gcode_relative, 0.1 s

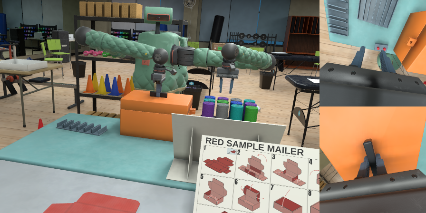R 634 246 224, 0 0 -100, 99 13 0, 18. L 561 600 272, 0 0 -100, 13 -99 0, 40. Camera 2077 763 586, -91 -32 -27, -34 94 5

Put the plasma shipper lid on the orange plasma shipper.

T1 G91 G1 X-0.1 Y-0.2 Z2.0 A0.0 B0.0 C0.0 S35.7
T2 G91 G1 X-4.8 Y-4.1 Z-0.9 A0.0 B0.0 C-1.5 S33.5
